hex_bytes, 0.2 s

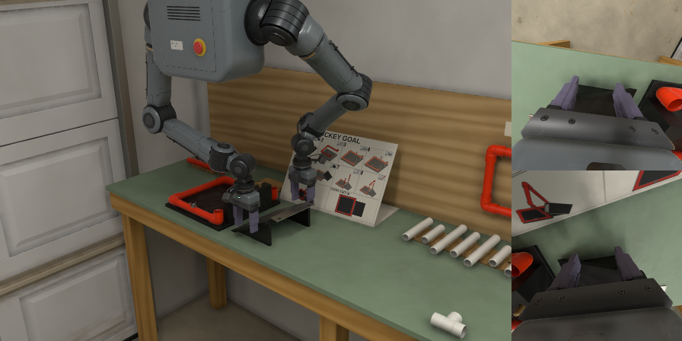R 138 802 1794, 0 100 0, 68 0 -74, 64. L -63 803 1605, 0 100 0, -68 0 74, 64. Base. Camera 873, -1 36 93, 100 4 0

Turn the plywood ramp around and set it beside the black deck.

7E37FD93A8008008005197E97FD930800800800511800800800
